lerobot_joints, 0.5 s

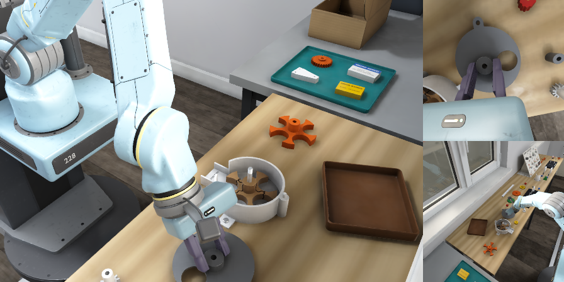R joints -9 42 -35 101 61 28 114, 659 -154 33, 50 -11 -86, -22 -97 0, 29. Torso joints 362. Camera 857 -409 518, -45 62 -64, 81 59 0
{"j1.pos": -9.2, "j2.pos": 42.1, "j3.pos": -35.5, "j4.pos": 101.0, "j5.pos": 61.1, "j6.pos": 28.4, "j7.pos": 113.8, "grip.pos": 40, "t1.pos": 362.0}

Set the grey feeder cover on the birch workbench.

{"j1.pos": -7.7, "j2.pos": 42.7, "j3.pos": -33.6, "j4.pos": 101.4, "j5.pos": 63.7, "j6.pos": 26.9, "j7.pos": 111.4, "grip.pos": 54, "t1.pos": 362.0}
